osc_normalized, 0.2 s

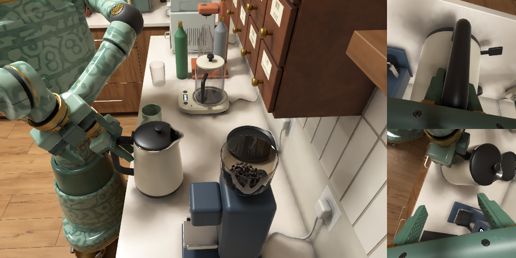R 554 -116 325, -2 43 -90, 12 90 42, 82. L 488 -1 152, 39 40 -83, -71 71 1, 24. Camera 1004 -283 759, -50 54 -68, 74 67 -1

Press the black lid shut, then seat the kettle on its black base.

[-0.002, -0.057, 0.016, -0.004, -0.005, -0.002, -1.00, 0.019, 0.056, 0.070, 0.002, -0.004, 0.002, 1.00]
